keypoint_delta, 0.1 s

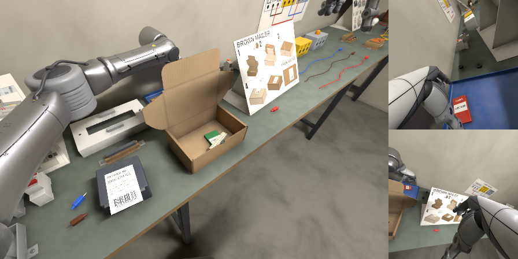R 329 107 445, 0 100 0, -9 0 100, 104, tips 9 -10 133, 25 112 135, 7 113 135, -11 113 131. L -79 432 721, 1 100 -1, -44 -1 -90, 73, tips 9 10 133, 17 -112 134, 7 -47 80, -11 -44 71. Base. Camera 506, 0 73 69, 100 0 0

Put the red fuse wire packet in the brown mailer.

R500500500500500499500500499 L498516504503501507498499499t500500500i500500500m500500500r500500500 B500500500
